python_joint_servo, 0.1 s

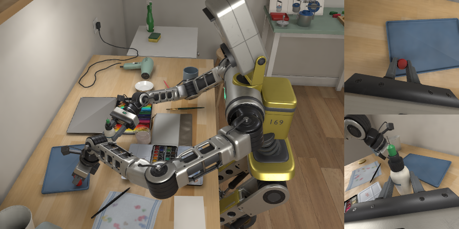R joints 42 22 -48 92 -111 36 -24, 548 47 101, 46 83 -31, 87 -49 0, 41. L joints 78 38 -86 75 64 -60 -142, 631 222 37, 48 -4 -88, -8 -100 0, 24. Torso joints 302. Base. Camera 202 998 944, 8 -80 -60, -99 -10 0
right.servo_j([0.729, 0.383, -0.834, 1.604, -1.946, 0.635, -0.416])
right.gripper.move(0.041)
left.servo_j([1.357, 0.659, -1.507, 1.312, 1.114, -1.052, -2.472])
left.gripper.move(0.024)
torso.move(0.302)
base.move(0.000, 0.000, 0.000)

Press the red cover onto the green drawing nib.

right.servo_j([0.729, 0.384, -0.834, 1.605, -1.946, 0.635, -0.416])
right.gripper.move(0.030)
left.servo_j([1.356, 0.662, -1.507, 1.318, 1.112, -1.053, -2.468])
left.gripper.move(0.017)
